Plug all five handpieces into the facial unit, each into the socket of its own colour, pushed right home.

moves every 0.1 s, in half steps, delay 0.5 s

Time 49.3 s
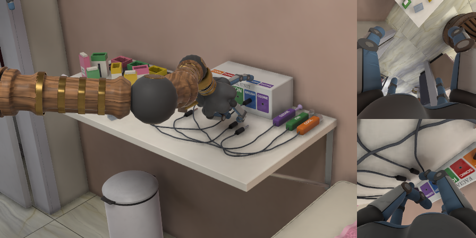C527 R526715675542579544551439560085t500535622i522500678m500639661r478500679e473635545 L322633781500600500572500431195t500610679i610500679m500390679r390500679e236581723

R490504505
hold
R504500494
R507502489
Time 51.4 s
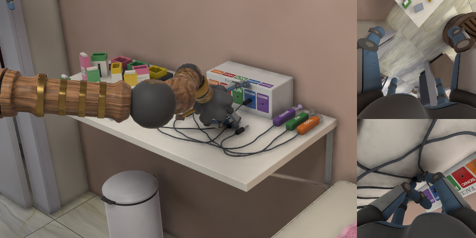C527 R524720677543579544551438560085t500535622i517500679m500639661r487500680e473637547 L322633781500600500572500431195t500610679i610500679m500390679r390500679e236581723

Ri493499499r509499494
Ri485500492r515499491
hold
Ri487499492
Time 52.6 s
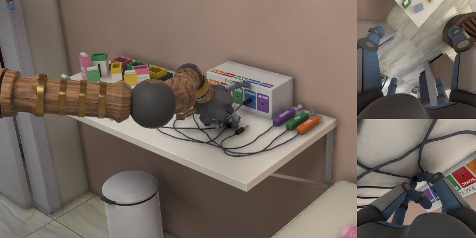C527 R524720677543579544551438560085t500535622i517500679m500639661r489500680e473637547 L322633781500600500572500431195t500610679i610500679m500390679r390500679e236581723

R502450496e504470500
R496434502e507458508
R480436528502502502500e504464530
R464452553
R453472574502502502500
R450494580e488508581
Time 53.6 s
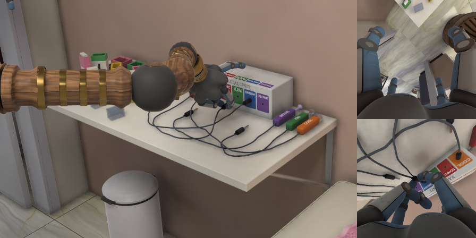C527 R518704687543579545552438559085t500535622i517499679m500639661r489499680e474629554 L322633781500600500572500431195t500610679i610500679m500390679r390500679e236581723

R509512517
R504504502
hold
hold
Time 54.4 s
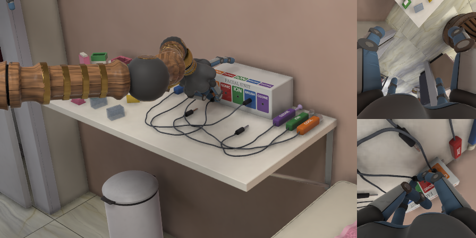C527 R513709707542579545554438558085t500535622i517499679m500639661r489499680e469633573 L322633781500600500572500431195t500610679i610500679m500390679r390500679e236581723

R500498498
hold
R500498498
hold
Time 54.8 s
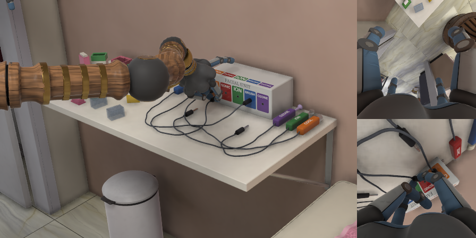C527 R513709707542579545554438558085t500535622i517499679m500639661r489499680e469633573 L322633781500600500572500431195t500610679i610500679m500390679r390500679e236581723

R504498496
R510496493
R514496495
R512496501
R509498507
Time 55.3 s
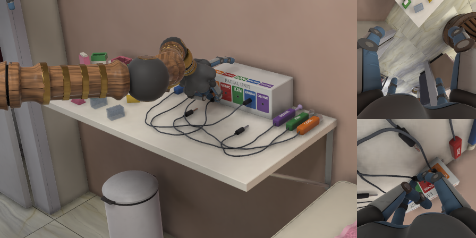C527 R513710707542579545554438558085t500535622i517499679m500639661r489499680e469633573 L322633781500600500572500431195t500610679i610500679m500390679r390500679e236581723

R511498509e492498527
R511498507
hold
hold
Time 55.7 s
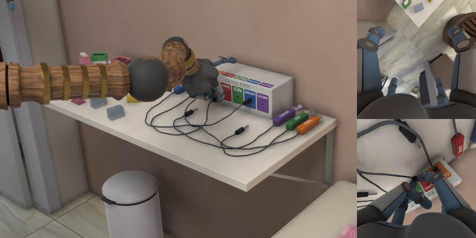C527 R515709707542579545554438558085t500535622i517499679m500639661r489499680e469633574 L322633781500600500572500431195t500610679i610500679m500390679r390500679e236581723

hold
hold
hold
R502498506
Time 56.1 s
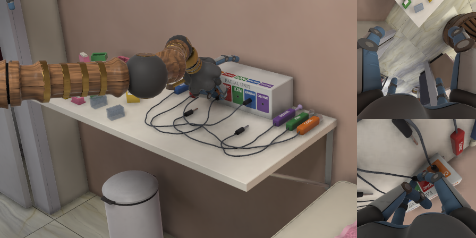C527 R517709709542579545554438558085t500535622i517499679m500639661r489499680e468632576 L322633781500600500572500431195t500610679i610500679m500390679r390500679e236581723

R507496514
R509496515
R513494513
R511496507
hold
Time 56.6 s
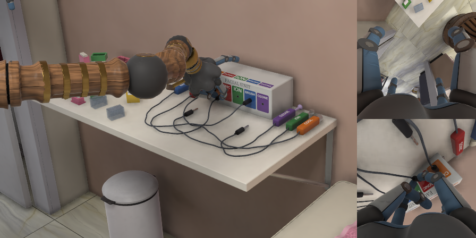C527 R517709709542579545554438558085t500535622i517499679m500639661r489499680e468632577 L322633781500600500572500431195t500610679i610500679m500390679r390500679e236581723

R500500496
R495500492
hold
hold
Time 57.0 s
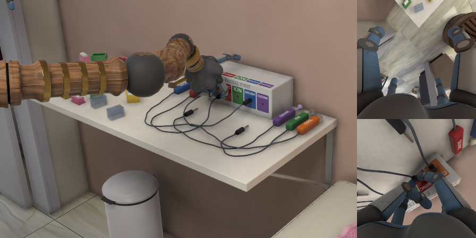C527 R519709712542579545554439558085t500535622i517497679m500639661r489496680e466633580 L322633781500600500572500431195t500610679i610500679m500390679r390500679e236581723

hold
Ri503500500r493500501
Ri506500500
Ri507500500r493500501
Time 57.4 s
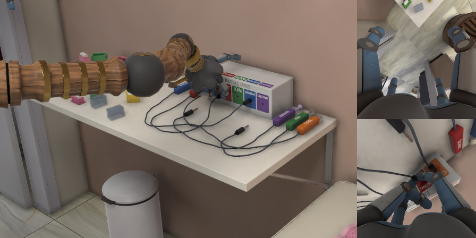C527 R519709712542579545554438558085t500535622i517499679m500639661r489498680e467633579 L322633781500600500572500431195t500610679i610500679m500390679r390500679e236581723

Ri505500500r493500500
Ri501501500r493501500
Ri499501500
Rr498502499
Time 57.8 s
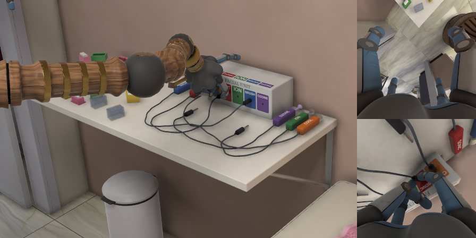C527 R518709712542579545554438558085t500535622i519499679m500639661r485498680e467633579 L322633781500600500572500431195t500610679i610500679m500390679r390500679e236581723

hold
hold
hold
hold
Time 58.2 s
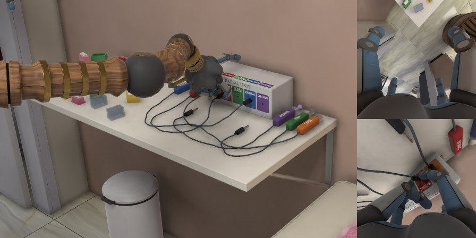C527 R519709712542579545554438558085t500535622i523500679m500639661r478499680e467633579 L322633781500600500572500431195t500610679i610500679m500390679r390500679e236581723

hold
R493502492494502506500
R487508489489502511500
R485510489487500513500
R489510491489500513500
R493504492493500509500
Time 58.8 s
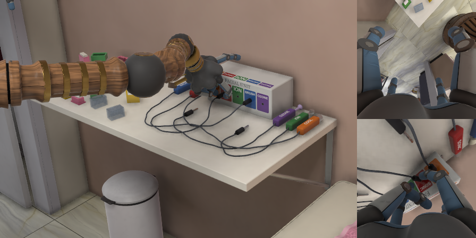C527 R519709712542579545554438558085t500535622i523500679m500639661r478500679e467633579 L322633781500600500572500431195t500610679i610500679m500390679r390500679e236581723

hold
hold
hold
hold
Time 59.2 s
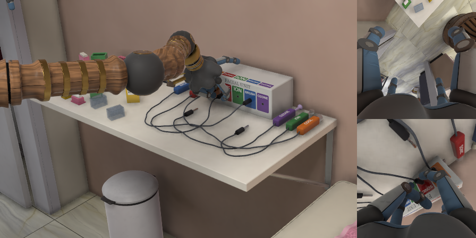C527 R516711710536585538558447562085t500535622i523500679m500639661r478500679e465632583 L322633781500600500572500431195t500610679i610500679m500390679r390500679e236581723

hold
Ri490500497r510500497
Ri486500492r514500492
Ri486500492r514500492
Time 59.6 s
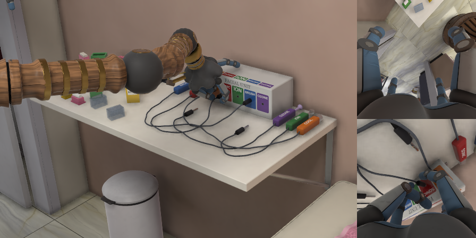C527 R515712710534587536560450563085t500535622i523500679m500639661r478500679e465632584 L322633781500600500572500431195t500610679i610500679m500390679r390500679e236581723

Ri486500491r514500491
Ri487500491r513500491
Ri487500491r513500491
hold
hold
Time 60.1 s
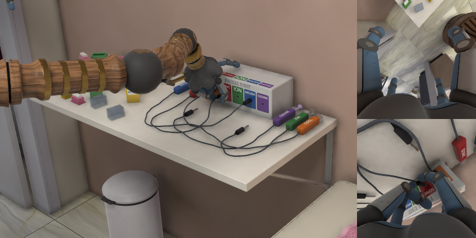C527 R515712710534587536560450563085t500535622i512500674m500639661r488500674e465632584 L322633781500600500572500431195t500610679i610500679m500390679r390500679e236581723

hold
hold
hold
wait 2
R498496496
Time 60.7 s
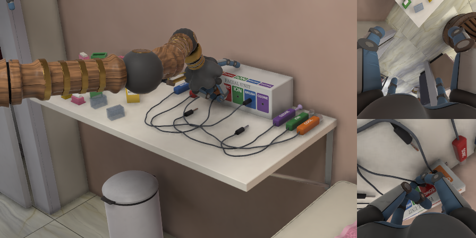C527 R515712710534587536560450563085t500535622i511500673m500639661r489500673e465632584 L322633781500600500572500431195t500610679i610500679m500390679r390500679e236581723

Re497492510
hold
R498494496
hold
hold
